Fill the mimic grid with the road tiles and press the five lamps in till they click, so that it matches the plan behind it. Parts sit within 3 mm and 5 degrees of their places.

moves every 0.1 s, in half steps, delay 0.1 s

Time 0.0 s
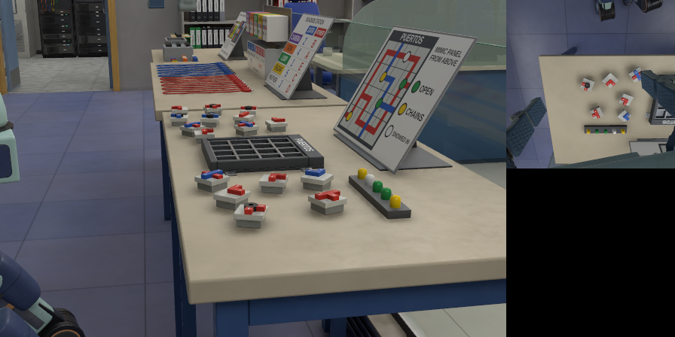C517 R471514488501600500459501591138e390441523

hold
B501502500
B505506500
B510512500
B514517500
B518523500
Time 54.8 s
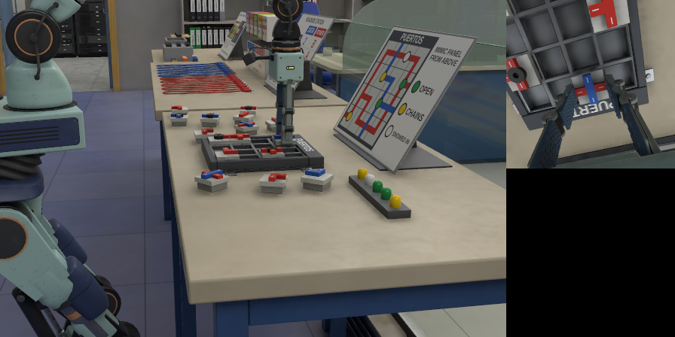C517 R520586601500600500484500599046e449464599

R500506500
hold
R500502500
hold
hold
R500502500500500500510
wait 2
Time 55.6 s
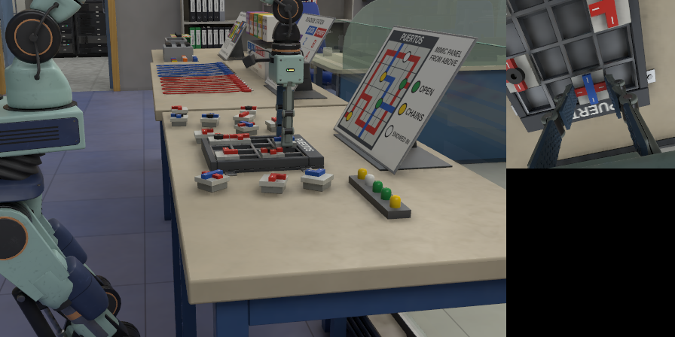C517 R520587601500600500484500599048e449465599

R500500500
R500492500
R500478500
R491466514
R475458539
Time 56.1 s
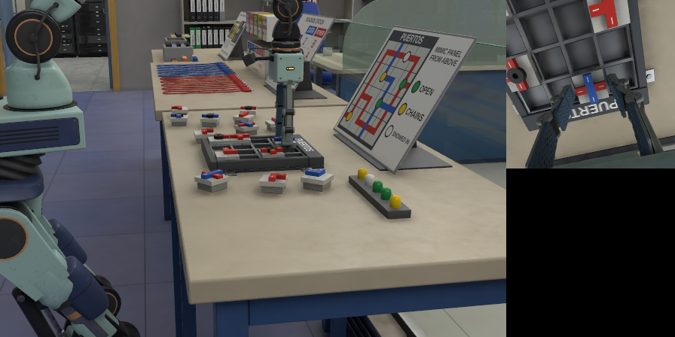C517 R520585601500600500484500599056e448464599

R455466567500500500506
R443484586
R437496598500498500500
R435500602
R433500601
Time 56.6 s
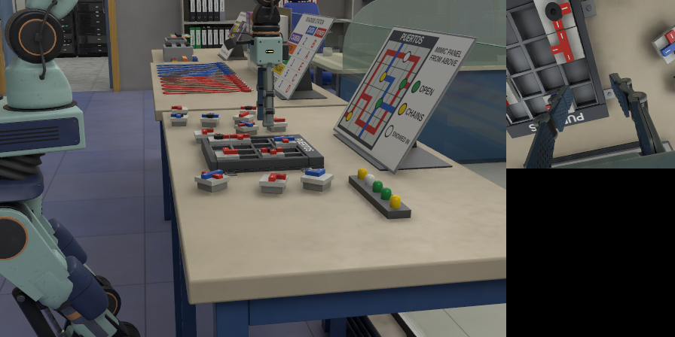C517 R508578620500600500483500599062e437457605

R433500601
R433500601498498501500
R435500600
R435500600
R435500600
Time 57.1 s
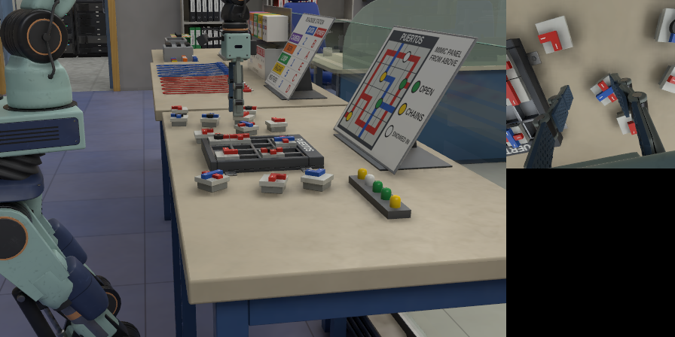C517 R490578649500600499482501598062e428455615

R435500602
R433500601501498502500
R433500601
R433500601
R435500600
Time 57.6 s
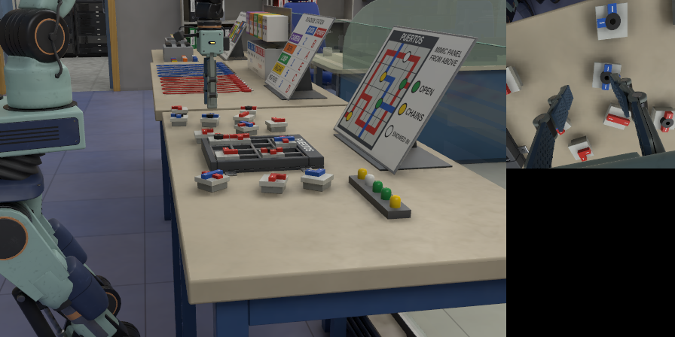C517 R472578677500600500481500598062e421458626

R435500602502498499500
R437504598
R440506593
R449514579
R462524559
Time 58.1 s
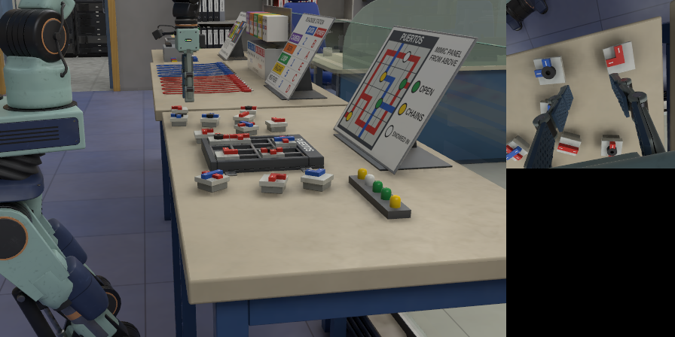C517 R455579705500600499481501598062e415465640

R473526541
R485520524
R491512512
R498506504
hold
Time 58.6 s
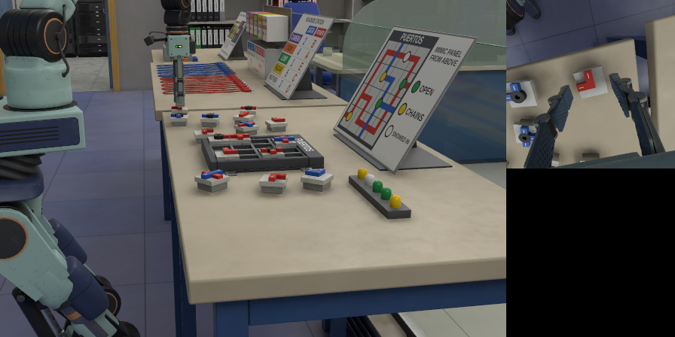C517 R448584715500600500481500598062e413471647

hold
hold
R500506500
R502514499
R502520499
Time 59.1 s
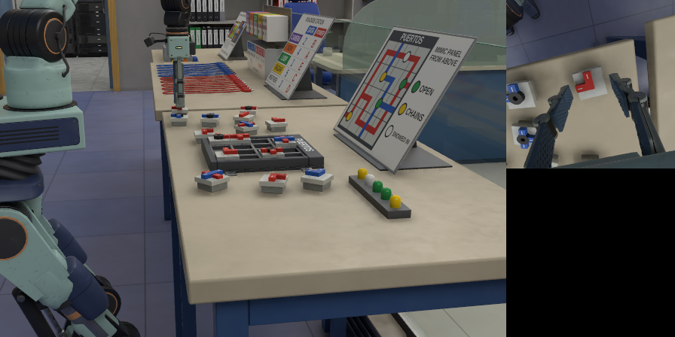C517 R448585715500600500481500598062e413471647

R500518500
R500512500
R500506500500500500473
R500504500
hold
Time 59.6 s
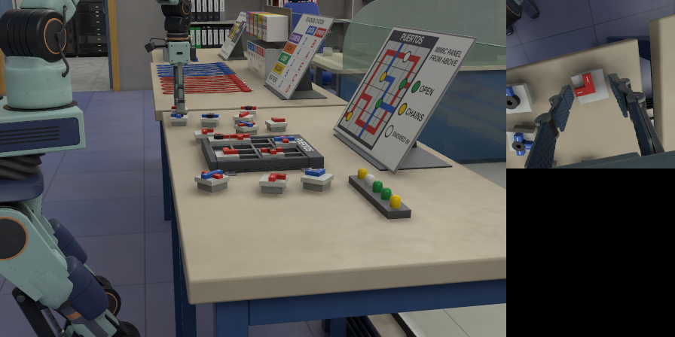C517 R449589715500600500481500598054e414473648

hold
hold
hold
R500498500
R500486500
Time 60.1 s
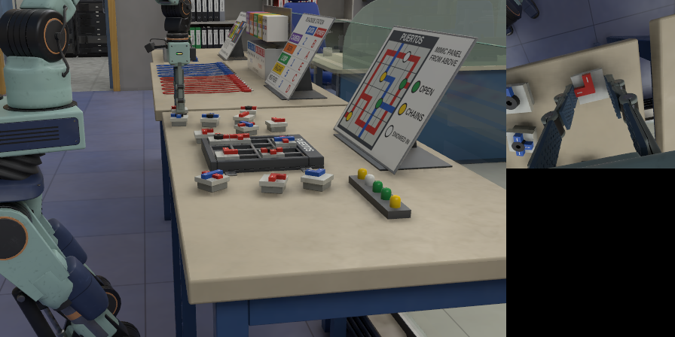C517 R448589715500600500481500598046e414473648

R500470497500502500500
R508448484500512500500
R515434466498524501500e486462468
R527448437498532501500
R538470411498538501500
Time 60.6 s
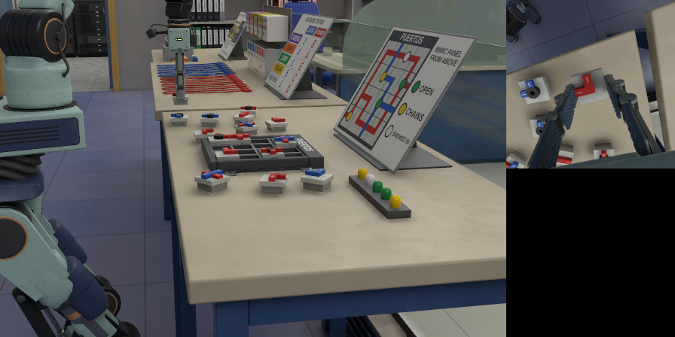C517 R451577710500600500493500600046e412467643

R544488396500540500500
R546496392497542500500
R545500391497542500500
R545500393498542501500
R546500392500542500500
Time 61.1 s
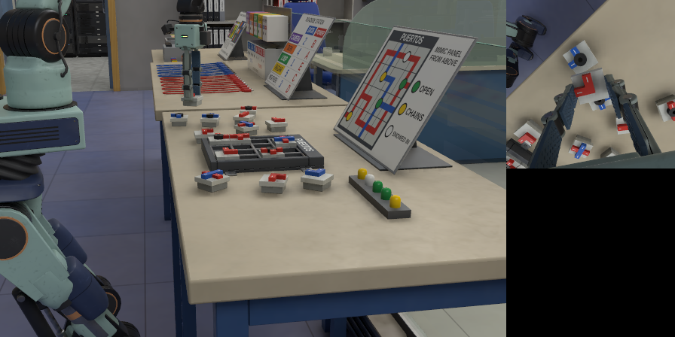C517 R462575681500600500532500595046e412456629

R546500392497540500500
R546500392497540500500
R545500391497542500500
R546500392500542500500
R546500392500542500500
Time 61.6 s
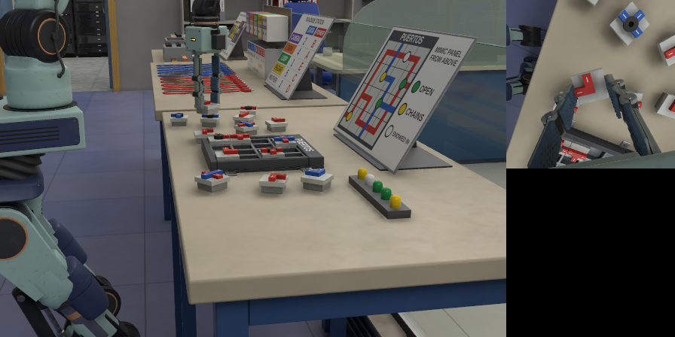C517 R475575650500600500566500575046e414450618

R545500393497542500500
R546500392497542500500
R547500394497540500500
R547500394500542500500
R544500399500540500500
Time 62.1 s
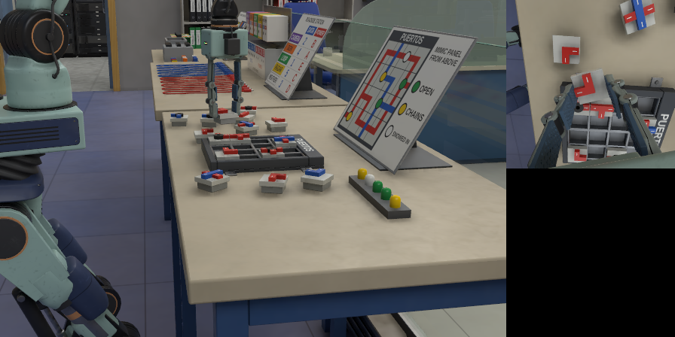C517 R487575621500600500590500543046e419449610

R540502407499536498500
R532506426497526500500
R524510442497518500500
R515514464499510498500
R510514480
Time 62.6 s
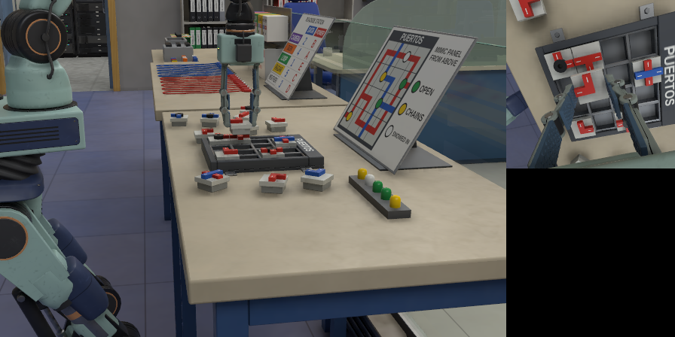C517 R495576599500600500598500518046e427451606

R504508492500502500500
hold
hold
R500506500
R502514499
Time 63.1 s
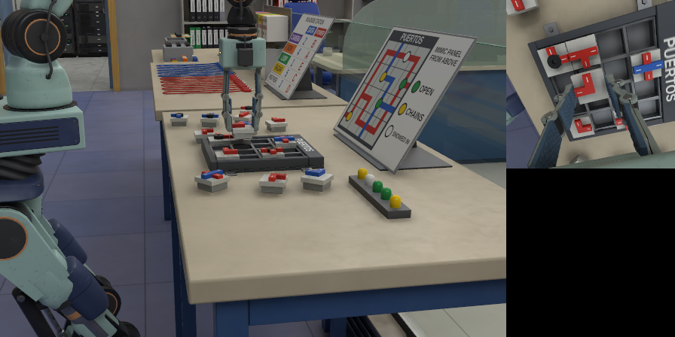C517 R496578597500600500599500517046e429452606

R502522499
R500522500500502500500
R500522500
R500522500
R500518500
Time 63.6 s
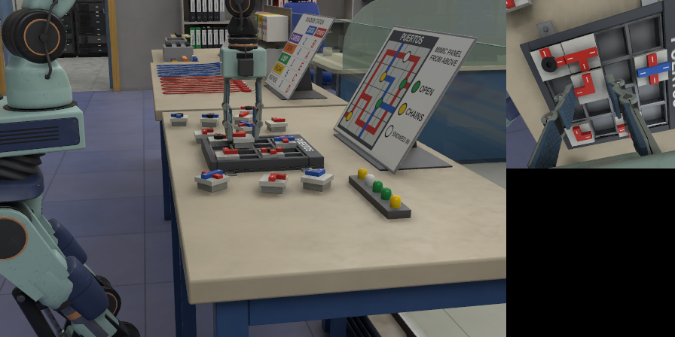C517 R496584597500600500599500516046e432454607

R500514500
R500510500
R500506500
hold
R500502500
hold
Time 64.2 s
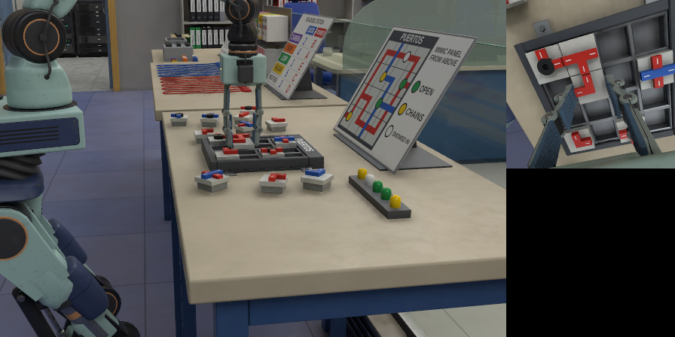C517 R496587597500600500599500516046e434456608

hold
R500502500500500500510
hold
hold
hold
R500492500
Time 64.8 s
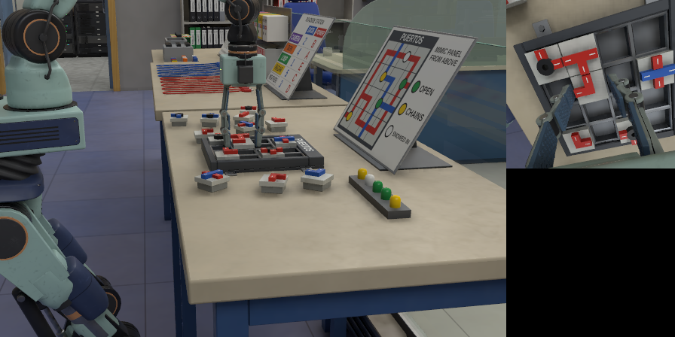C517 R496587597500600500599500516056e434456608

R498476501
R491464517e470486507
R477460545500502500500
R460468573498504501506
R450484593
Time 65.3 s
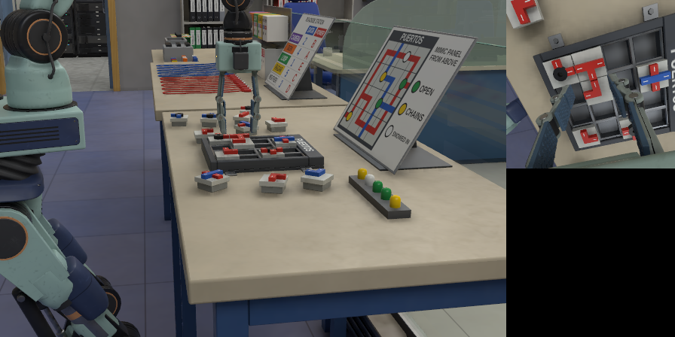C517 R493579604500600500599500515056e428453609

R444496605500504500500
R442500609500506500500
R439500609
R439500609500504500500
R441500608500506500500
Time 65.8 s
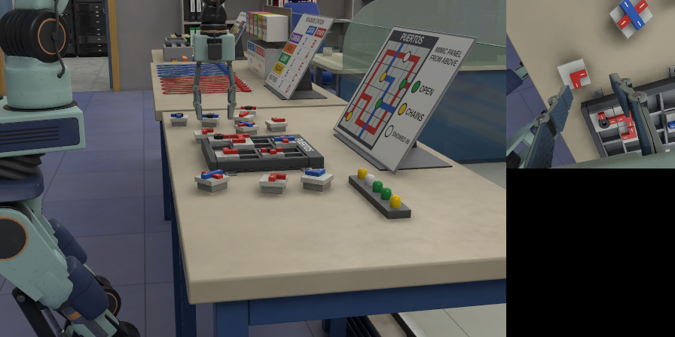C517 R478578634501600500599500511062e415450616

R444500608
R442502609501504502500
R442502609501506502500
R444502605
R446504601501504502500
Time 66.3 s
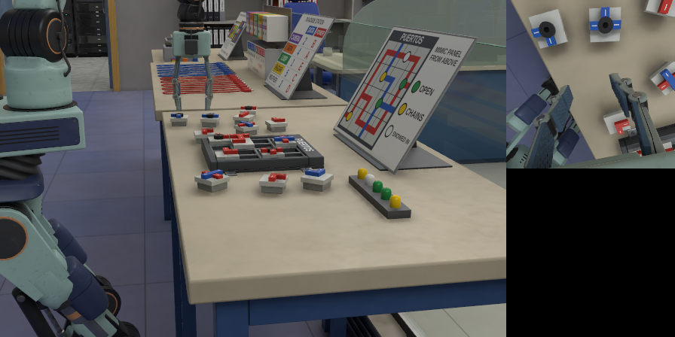C517 R462578664500600499600500506062e406452626

R453512586
R464524568502502499500
R477528545502502499500
R487522525
R492512513
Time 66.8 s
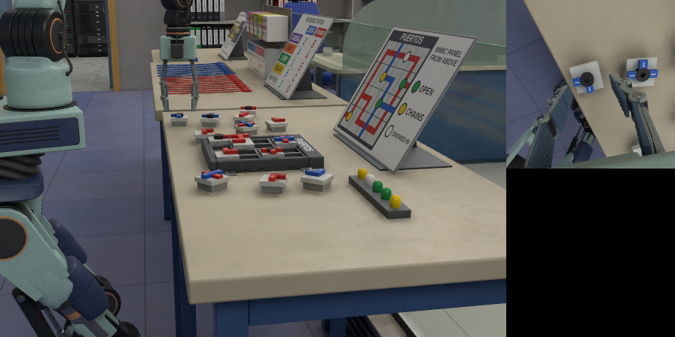C517 R452583683500600499600500503062e401458636

R496504505
hold
hold
R500506500
R500514500
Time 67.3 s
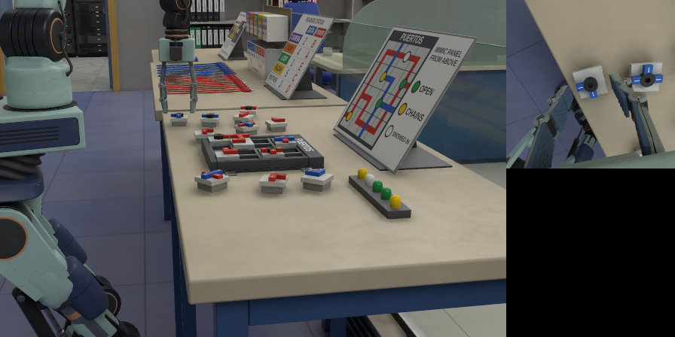C517 R451584684500600500600500503062e401459638

R500518500
R501518502
R500514500
R500508500500500500473
hold
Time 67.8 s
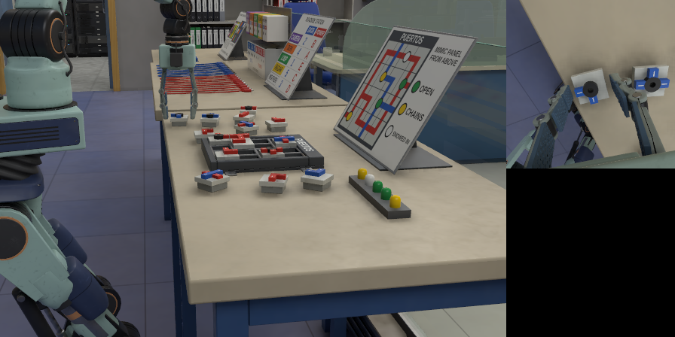C517 R451588685500600500600500503062e402461640

hold
R500500500
hold
hold
R500498500
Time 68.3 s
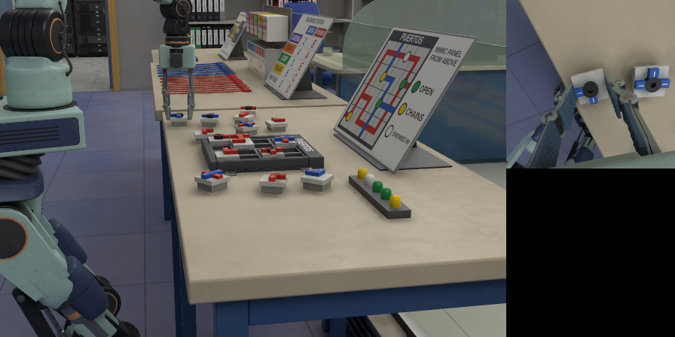C517 R452589685500600500600500503046e402461640

R500486500
R502470496500496500500
R511448484501482502500
R521436469501468502500
R539448443500458500500
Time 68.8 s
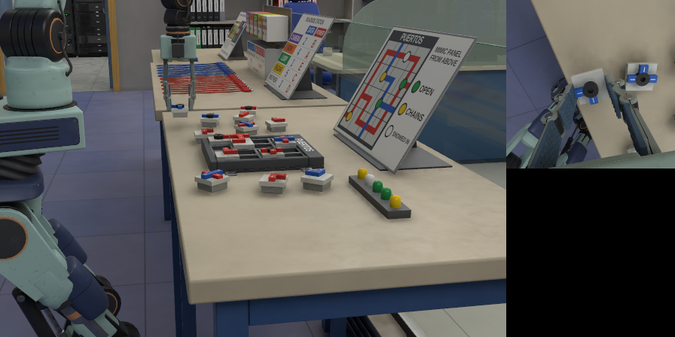C517 R453580682500600501599500513046e402458636

R555472420500450500500
R565490408498446501500
R567498404498446501500
R567500404500446500500
R567500404500444500500
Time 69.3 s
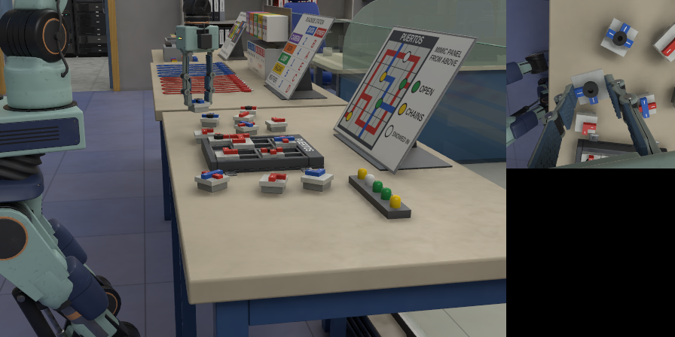C517 R469575659499600500582500557046e410451622

R569500402500444500500
R568500401500444500500
R568500401499444498500
R566500405499444498500
R567500404500444500500
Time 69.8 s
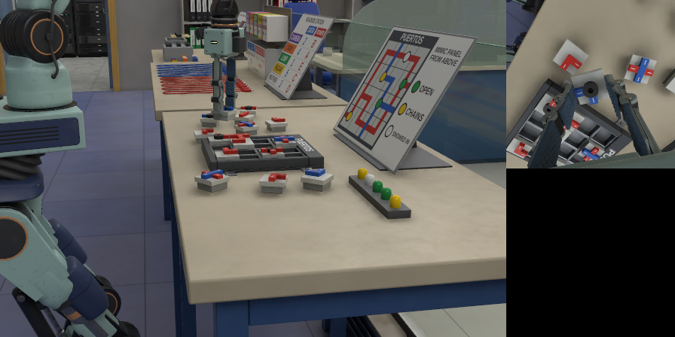C517 R487575631500600500541500591046e420450611

R567500404500444500500
R564500409502448499500
R558502418500452497500
R548506431499462498500
R536512448499474498500
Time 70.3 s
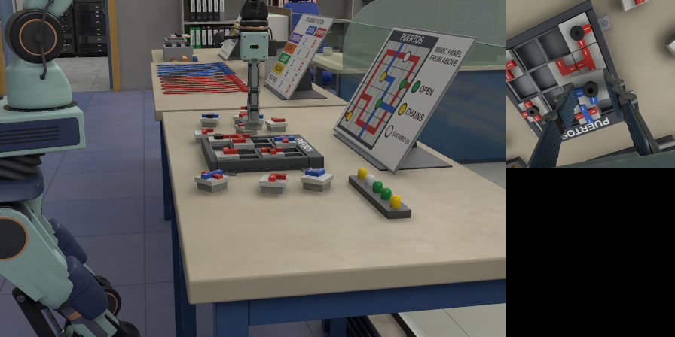C517 R504575606500600500494500600046e432453601

R525514466499484498500
R512512483e512510503
R504508495500498500500e505504506
hold
hold
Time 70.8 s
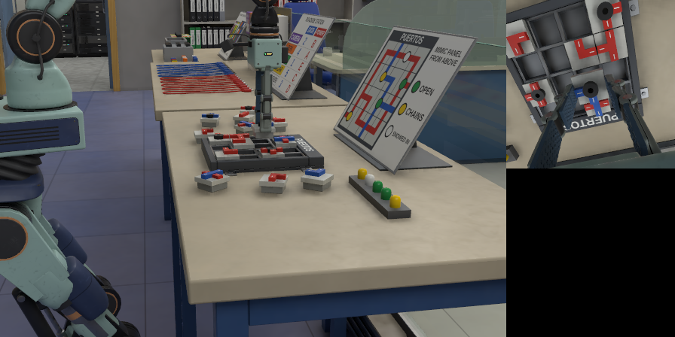C517 R508578600500600500483500599046e437456599

hold
R502506499
R502514499
R502520499
R502522499
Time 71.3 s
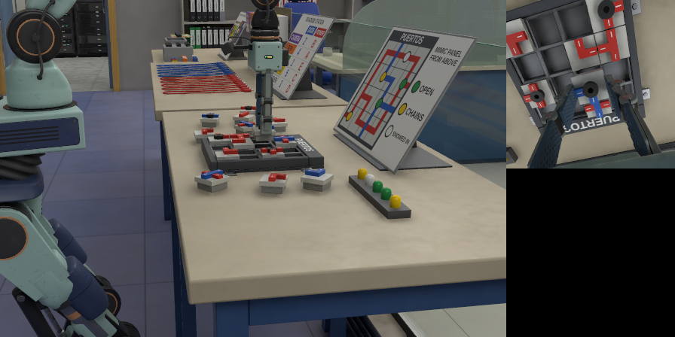C517 R508580599500600500484500599046e438456599

R500522500
R499522498
R500518500
R500514500
R500510500
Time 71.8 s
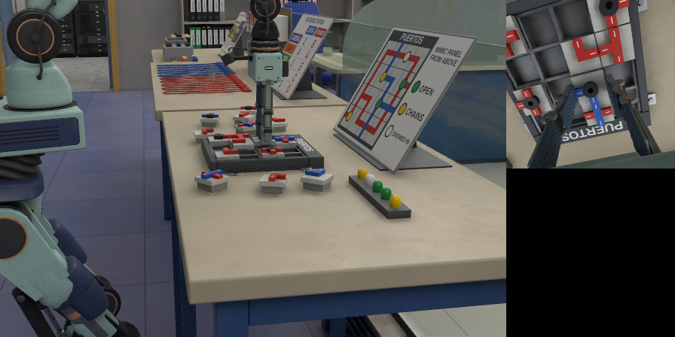C517 R508586599500600500484500599046e441458600

R500506500
hold
R500502500
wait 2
R502502499500500500510
hold
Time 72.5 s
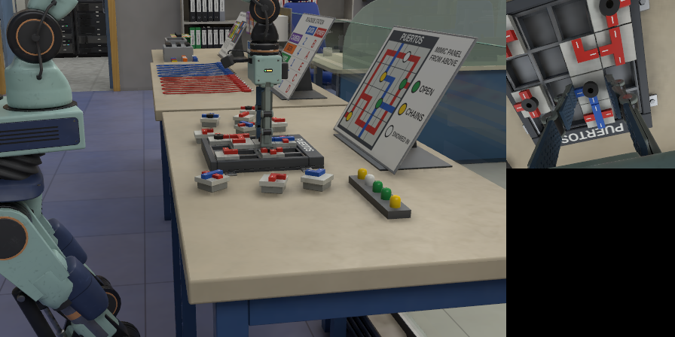C517 R508587599500600500484500599046e442459600

hold
hold
R498492501
R498482501
R489470508
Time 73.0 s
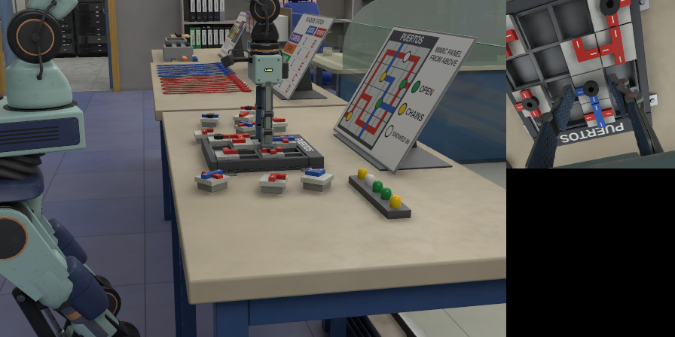C517 R508586599500600500484500599056e442459600

R474460522
R453464541500500500488
R432480559
R418494570
R414498573498502501500
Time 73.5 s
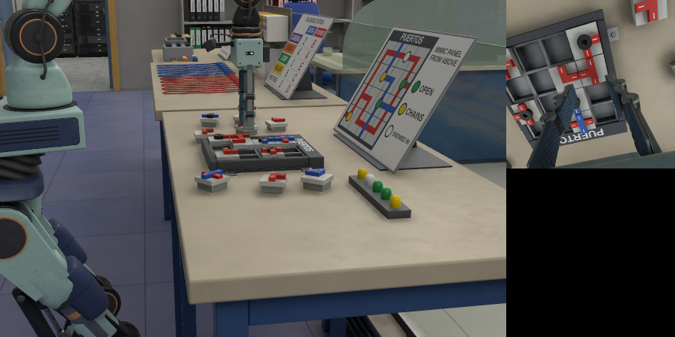C517 R496578610501600500484500599044e431452601

R418500570
R423502564
R436506554
R450512543
R466516531
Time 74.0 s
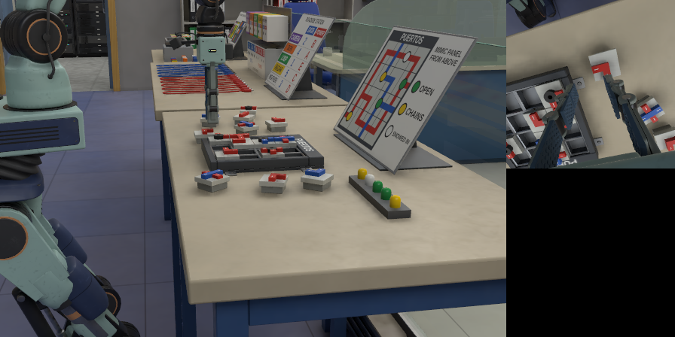C517 R476579628501600500485501599044e418447605

R479514516
R490510507
hold
hold
hold
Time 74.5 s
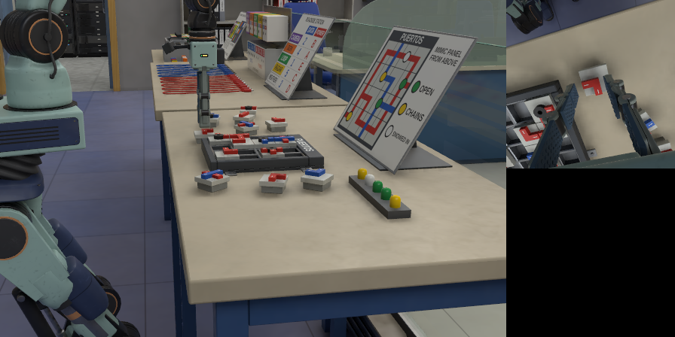C517 R472582631500600500485500599044e418448607

R501506502
R501514502
R501520502
R500518500
R500514500
R500508500500500500473
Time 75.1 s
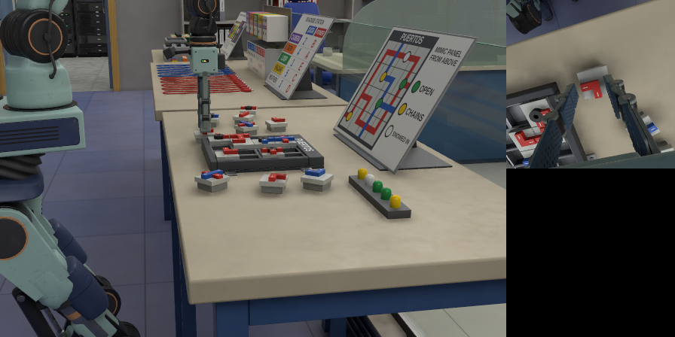C517 R473585631500600500485500599044e420449608

hold
hold
hold
hold
hold
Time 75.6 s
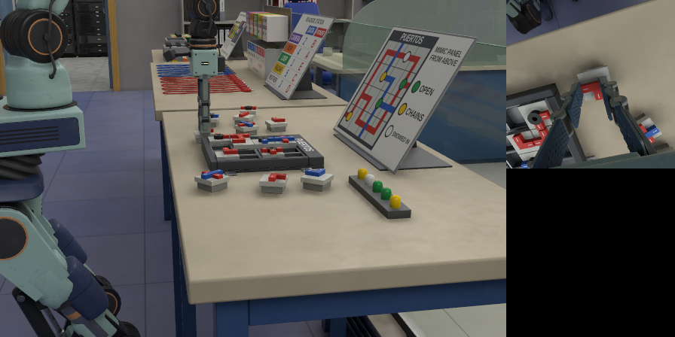C517 R473586631500600500485500599028e421449609

R500498500
R500484500
R501468494
R507446480
R515432461500498500500
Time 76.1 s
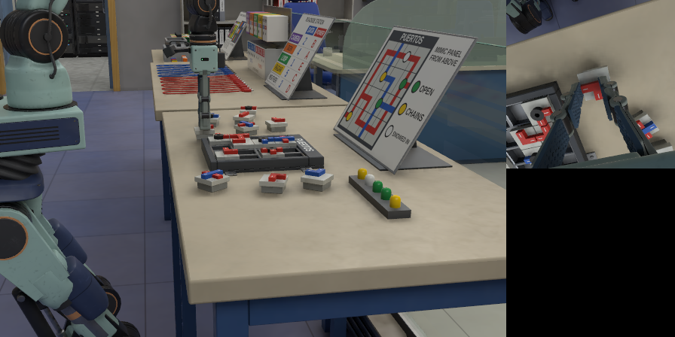C517 R473583631500600500485500599028e418448607

R524448429
R533474402
R537494394
R536500395
R529506413
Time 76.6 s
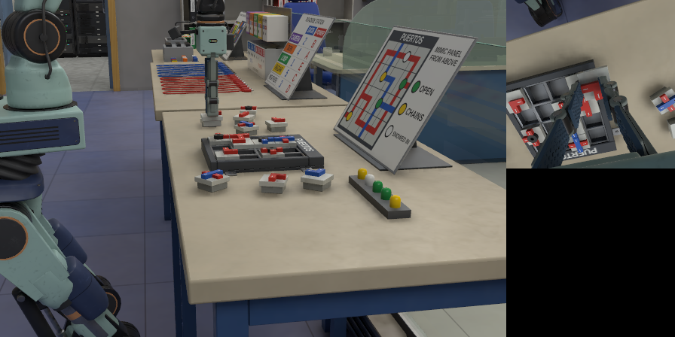C517 R479572610500600501484499599028e415444596

R523510435
R516514458
R507514477
R503510490
R502504499500500500500
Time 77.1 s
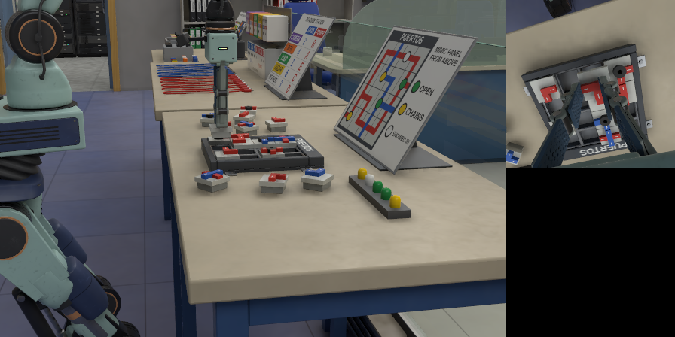C517 R485575594500600500484500599028e420446594

R500500500
hold
R500500500
R500506500
R502514499
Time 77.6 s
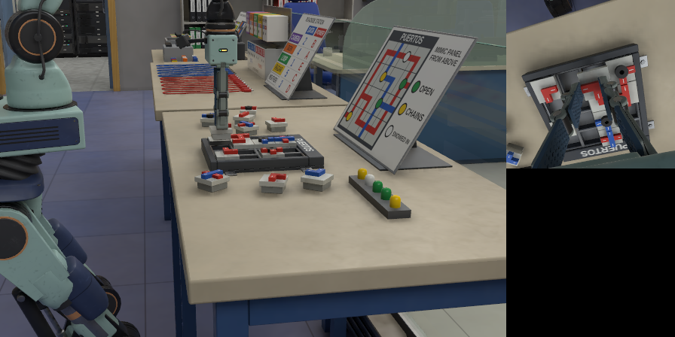C517 R485575594500600500484500599028e420446594

R502520499
R500524500
R500524503
R501520502
R500518500
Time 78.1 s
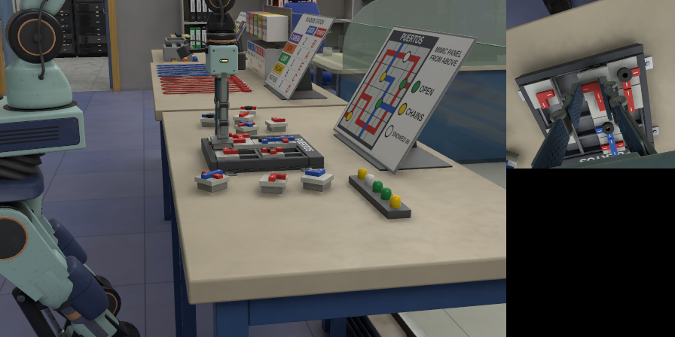C517 R485581594500600500484500599028e424447595

R500516500
R500510500
R500506500
hold
hold
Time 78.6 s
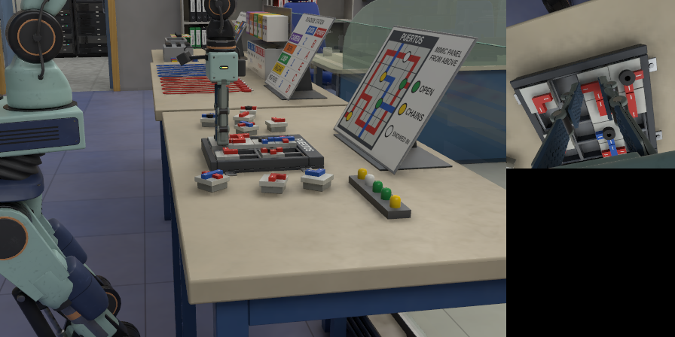C517 R485584594500600500484500599028e426449596

hold
R500500500500500500510
hold
hold
hold
R500492500
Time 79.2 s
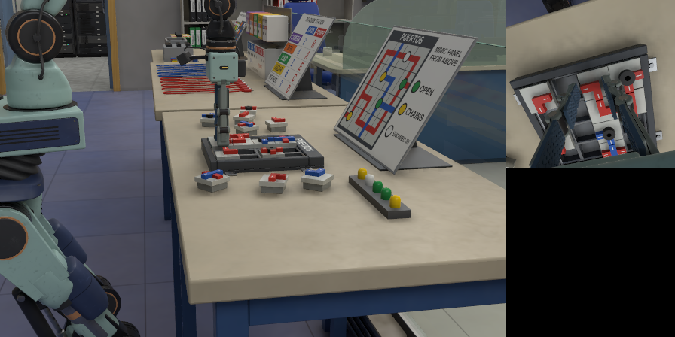C517 R485584594500600500484500599038e427449596

R500478497
R499472478500508500500
R498474448500522500500
R499482416500538500524
R498490391500550500500
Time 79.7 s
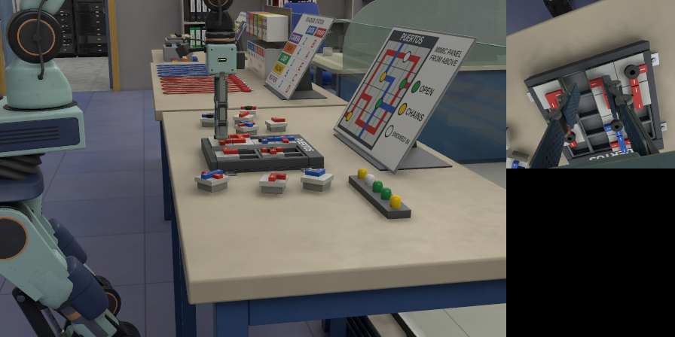C517 R485579588500600500491500600038e423447593

R498498381500558500500
R498500378500560500500e521508481
R498502381498560501500
R497504387498556501500
R498512401497548500500
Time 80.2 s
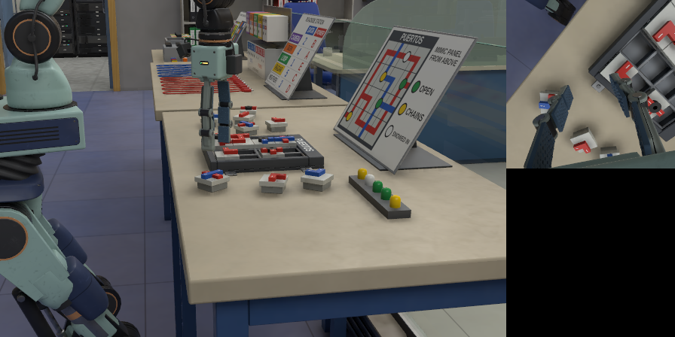C517 R483578556500600501544499590062e427448586

R498520421497538500500
R498522448498524501500
R500518470500510500500
R500512487499502498500
R499506496
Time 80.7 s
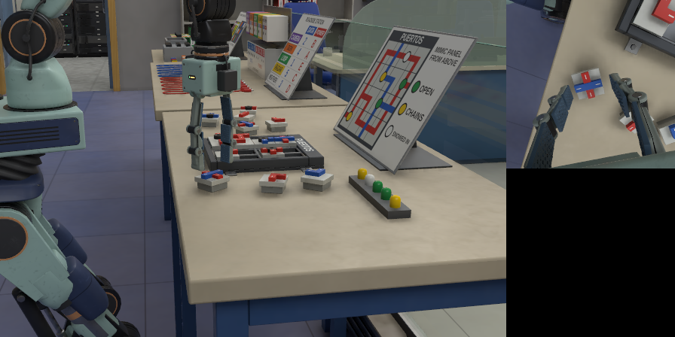C517 R482583537500600501568500573062e435452581

hold
hold
hold
R499506498
R499514498
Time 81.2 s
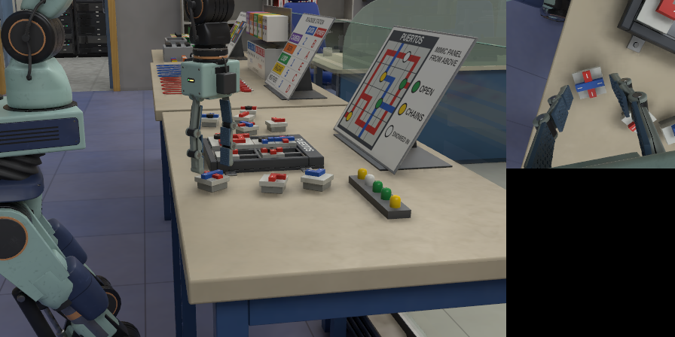C517 R482583537500600500568500573062e436453580

R499518498
R502518499
R500514500
R500508500500500500473
hold
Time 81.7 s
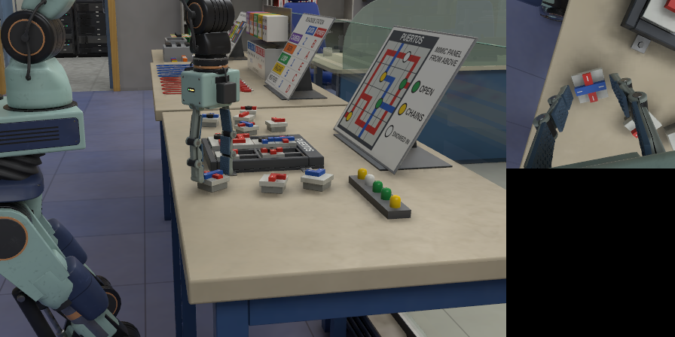C517 R482588536500600500568500573062e438454580

hold
hold
hold
hold
R500498500
